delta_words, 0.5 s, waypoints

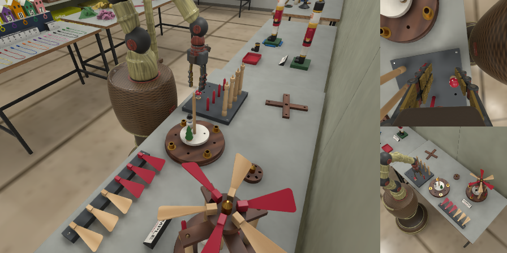R 15 592 989, -5 100 -7, -80 0 60, 54. Base. Camera 726, -2 66 75, 100 3 0

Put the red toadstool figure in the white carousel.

R right 13 down 47 away 75 cw 21 B500500500
